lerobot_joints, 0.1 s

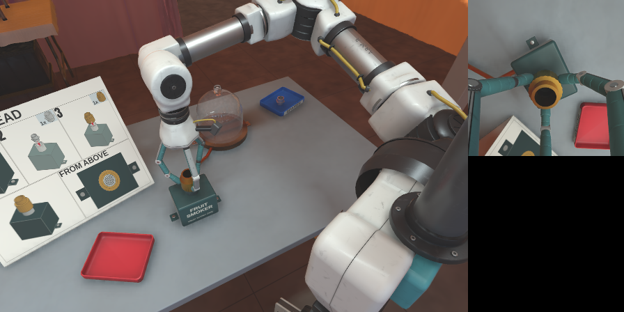R joints 111 20 -102 99 -73 82 149, 442 43 124, 0 0 -100, -27 96 0, 40, tips 0 -27 199, 22 13 199, -24 13 200. Torso joints 366. Base. Camera 3 272 688, 53 -46 -71, -68 -73 -4
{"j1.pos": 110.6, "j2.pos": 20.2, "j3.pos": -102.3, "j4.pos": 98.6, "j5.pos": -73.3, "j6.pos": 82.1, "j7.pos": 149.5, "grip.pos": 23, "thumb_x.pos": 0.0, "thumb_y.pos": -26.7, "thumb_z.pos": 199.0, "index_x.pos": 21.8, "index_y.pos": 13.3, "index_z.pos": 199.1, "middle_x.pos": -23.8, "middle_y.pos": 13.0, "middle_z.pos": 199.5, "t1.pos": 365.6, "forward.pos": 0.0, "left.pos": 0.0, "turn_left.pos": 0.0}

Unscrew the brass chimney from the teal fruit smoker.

{"j1.pos": 108.4, "j2.pos": 20.5, "j3.pos": -99.5, "j4.pos": 98.5, "j5.pos": -75.3, "j6.pos": 84.4, "j7.pos": 113.6, "grip.pos": 14, "thumb_x.pos": 0.0, "thumb_y.pos": 1.9, "thumb_z.pos": 189.1, "index_x.pos": -10.1, "index_y.pos": -6.6, "index_z.pos": 185.2, "middle_x.pos": 12.8, "middle_y.pos": -5.9, "middle_z.pos": 184.6, "t1.pos": 365.6, "forward.pos": 0.0, "left.pos": 0.0, "turn_left.pos": 0.0}
